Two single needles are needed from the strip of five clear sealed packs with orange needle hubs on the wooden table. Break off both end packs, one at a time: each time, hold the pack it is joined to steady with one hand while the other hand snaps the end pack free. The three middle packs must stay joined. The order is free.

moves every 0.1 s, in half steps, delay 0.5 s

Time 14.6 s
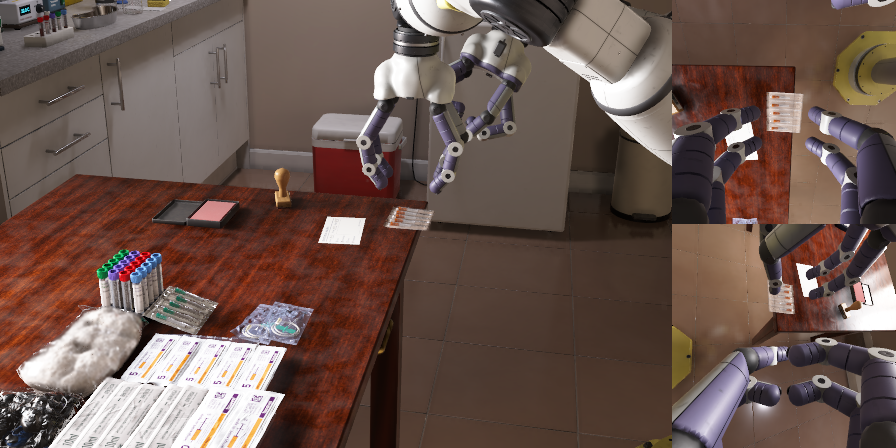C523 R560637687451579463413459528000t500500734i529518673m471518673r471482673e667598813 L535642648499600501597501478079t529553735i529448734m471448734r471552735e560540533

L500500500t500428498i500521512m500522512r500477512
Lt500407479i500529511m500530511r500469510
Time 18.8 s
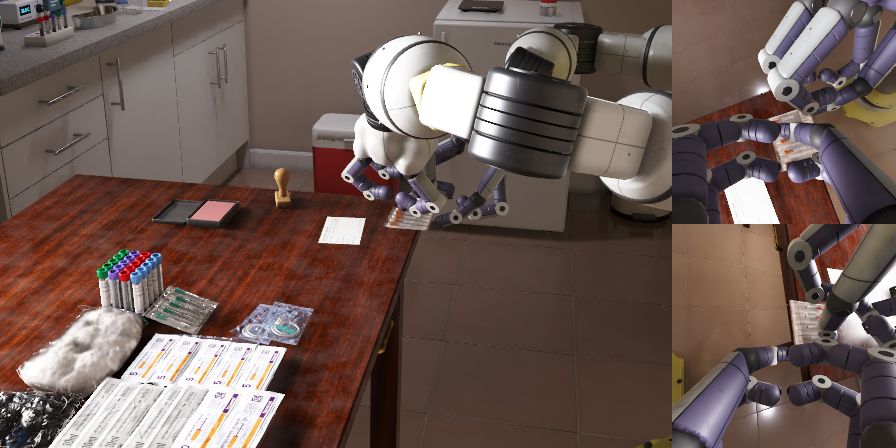C523 R551669655449579464414459531000t500500734i529518673m471518673r471482673e647612790 L533659652517587546583513446000t500497733i529482673m471482673r471518673e556575502

Lt499508504
hold
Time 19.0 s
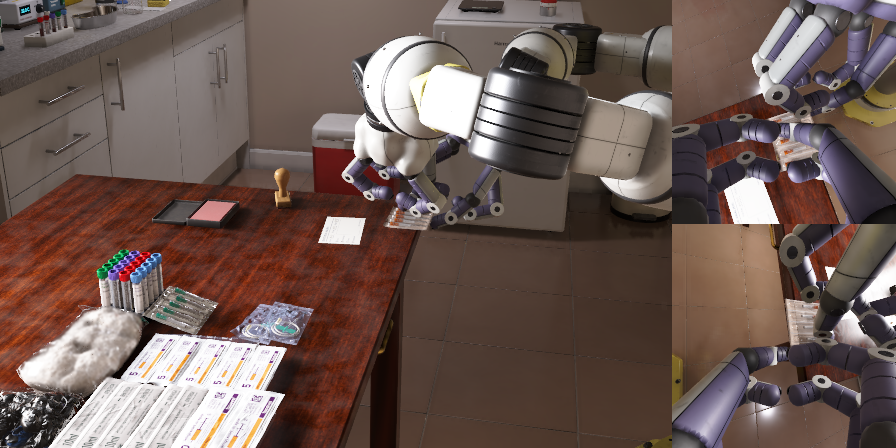C523 R550669655450579464414459531000t500500734i529518673m471518673r471482673e646612790 L533659652517587546583513446000t500497733i529482673m471482673r471518673e556575502

R499496502 Lt499509504
R499490502
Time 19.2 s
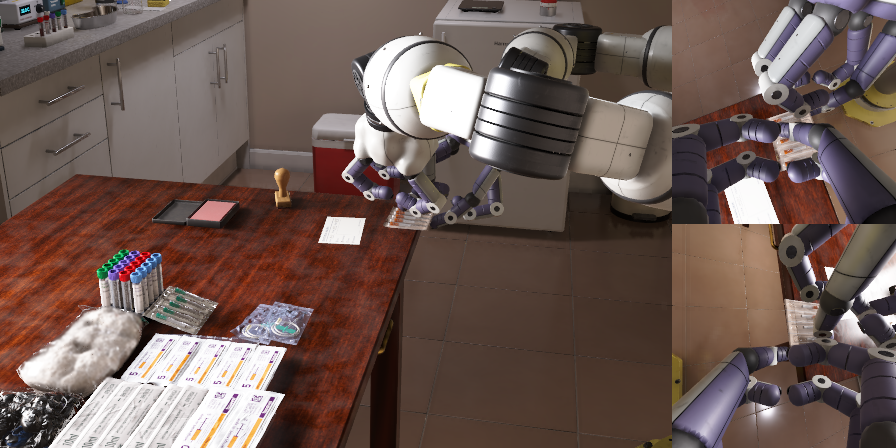C523 R550669656449579464414459531000t500500734i529518673m471518673r471482673e646612790 L533659652517587546583513446000t501497734i529482673m471482673r471518673e556575502

R498488499 Lt499510504
R498488499
R498490499 Lt499511504
R499488502t501501500 L500522503
